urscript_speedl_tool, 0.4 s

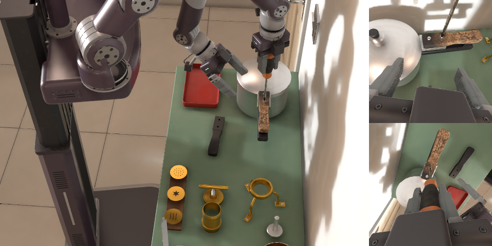R 212 1240 1269, 0 100 -1, -89 0 -46, 30. L 131 1357 1320, 68 67 -29, -39 1 -92, 94. Base. Camera 1534, -2 76 65, 100 2 0

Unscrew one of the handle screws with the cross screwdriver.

speedl(in_tool([0.000, 0.006, 0.000, -0.01, -0.01, -2.19]), a=5) # right
rq_move(199) # right
speedl(in_tool([0.000, 0.000, 0.000, 0.00, 0.00, 0.00]), a=5) # left
rq_move(0) # left
set_base([0.000, 0.000, 0.000])
